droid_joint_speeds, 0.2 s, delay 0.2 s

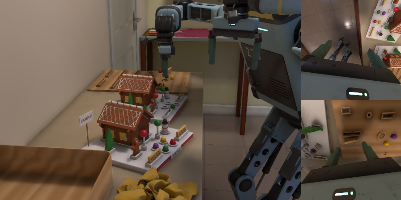R joints 123 71 -104 129 -90 84 75, 379 -313 88, 0 0 -100, -29 -96 0, 67. L joints 148 58 -101 118 -66 98 -81, 401 271 265, 0 0 -100, 64 -77 0, 110. Torso joints 435. Base. Camera 920 1105 501, -30 -89 -34, -95 32 -1

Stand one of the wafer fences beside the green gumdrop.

[-0.09, 0.00, -0.04, -0.02, -0.10, -0.08, -0.01, 0.39, 0.00, 0.00, 0.00, 0.00, 0.00, 0.00, 0.00, 0.00, 0.000, 0.000, 0.000, 0.00]
